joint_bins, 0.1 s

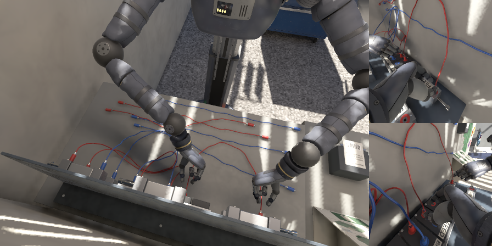R joints 63 27 -98 85 35 -29 -33, 603 -30 91, 75 -10 -65, -13 95 -29, 11, tips 15 28 125, 15 65 126, 6 44 70, -10 40 65, -22 40 57. L joints 45 47 -66 87 64 -39 -90, 614 238 98, 75 17 -64, 17 88 43, 6, tips 18 -33 124, 16 -63 126, 7 -45 64, -10 -41 58, -22 -41 53. Torso joints 864. Base. Camera 780 11 848, -46 -13 -88, -24 97 -1

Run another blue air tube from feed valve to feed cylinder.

123 135 136 145 114 111 142 28 128 128 128 128 128 128 128 128 129 128 128 128 128 128 129 122 133 132 139 113 128 148 28 128 128 128 128 128 128 128 128 128 128 127 129 128 129 129 128 128 128 128
